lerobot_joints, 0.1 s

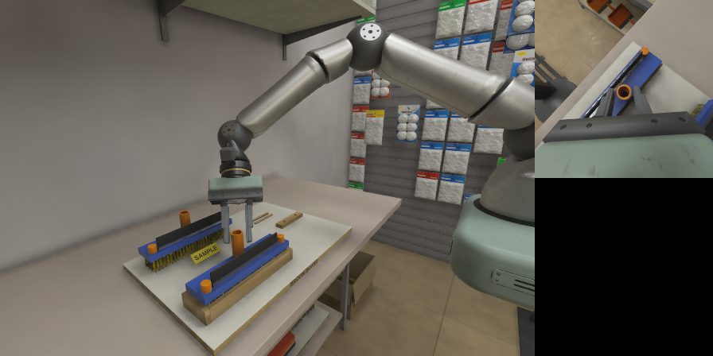R joints -10 56 36 82 6 56 -105, 466 412 105, -40 40 -82, 71 71 0, 34. Torso joints 473. Camera 113 712 358, 64 -72 -28, -75 -66 -4
{"j1.pos": -9.9, "j2.pos": 55.8, "j3.pos": 35.9, "j4.pos": 81.9, "j5.pos": 6.0, "j6.pos": 55.6, "j7.pos": -104.7, "grip.pos": 31, "t1.pos": 472.9}

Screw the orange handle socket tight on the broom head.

{"j1.pos": -15.1, "j2.pos": 53.6, "j3.pos": 32.4, "j4.pos": 80.4, "j5.pos": 0.2, "j6.pos": 57.4, "j7.pos": -103.3, "grip.pos": 31, "t1.pos": 472.9}
